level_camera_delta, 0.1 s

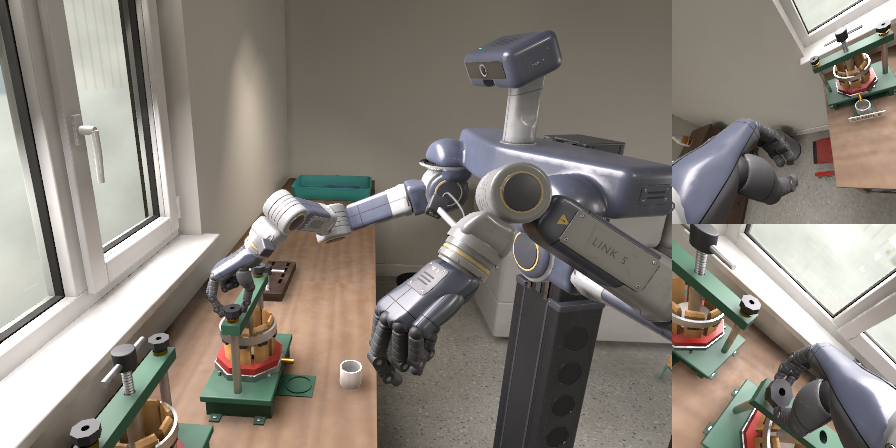R -212 466 849, 0 100 -1, -100 0 -2, 26, tips 8 26 123, 25 66 125, 7 67 125, -10 43 56, -22 42 51. L 85 332 465, 0 100 0, 93 0 37, 16, tips 15 -31 125, 24 -63 125, 6 -63 125, -10 -41 66, -21 -39 60. Base. Camera 735, 0 31 95, 100 -1 0

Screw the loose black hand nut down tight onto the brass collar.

R501500498500505500485t518531488i496484495m499485494r500500500l500500500 L500500500500500500501t500499500i500500500m500499500r500500500l500500500 B500500500
